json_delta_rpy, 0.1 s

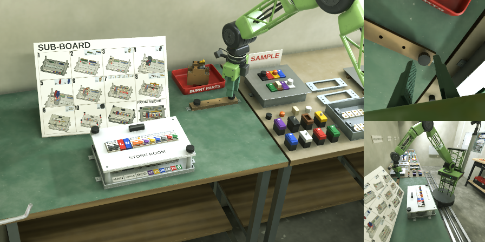R 854 -285 39, 0 0 -100, 6 -100 0, 34. Base. Camera 176 1213 1165, 40 -68 -61, -84 -54 5

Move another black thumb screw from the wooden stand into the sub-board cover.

{"arm": {"position": {"x": -0.1, "y": 0.0, "z": -3.1}}}
